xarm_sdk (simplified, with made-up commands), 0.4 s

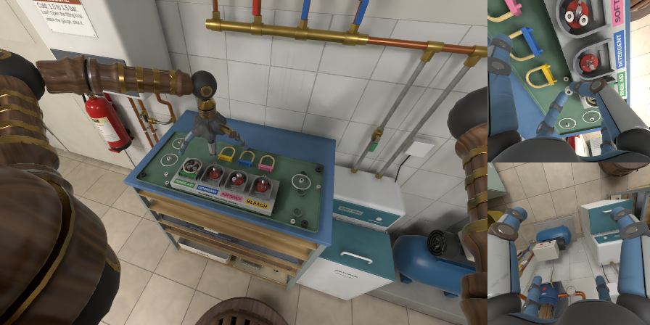R 516 -705 259, 0 0 -100, 84 54 0, 195, tips 0 -110 179, 109 0 179, 0 109 179, -109 0 179. L 627 325 117, 1 0 -100, -90 -43 -1, 12, tips 0 16 178, 130 0 170, 0 -16 179, -129 0 170. Base. Camera 112 25 706, 63 21 -75, 32 -95 0
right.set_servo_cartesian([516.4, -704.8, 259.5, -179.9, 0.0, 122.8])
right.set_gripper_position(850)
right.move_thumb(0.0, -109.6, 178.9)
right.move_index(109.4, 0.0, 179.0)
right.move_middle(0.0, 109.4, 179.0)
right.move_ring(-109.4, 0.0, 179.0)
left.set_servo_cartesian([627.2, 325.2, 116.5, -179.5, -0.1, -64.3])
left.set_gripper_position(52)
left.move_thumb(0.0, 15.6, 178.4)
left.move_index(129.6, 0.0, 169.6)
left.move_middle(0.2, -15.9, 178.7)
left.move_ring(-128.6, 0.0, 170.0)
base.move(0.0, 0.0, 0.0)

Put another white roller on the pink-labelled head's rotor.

right.set_servo_cartesian([516.3, -704.8, 259.5, -179.9, 0.0, 122.8])
left.set_servo_cartesian([585.6, 240.5, 116.3, -180.0, 0.1, -87.5])
left.set_gripper_position(0)
left.move_thumb(0.0, 12.8, 177.1)
left.move_index(129.2, 0.0, 169.9)
left.move_middle(-0.2, -10.9, 176.4)
left.move_ring(-129.4, 0.0, 169.6)
base.move(-0.1, 0.2, 0.0)
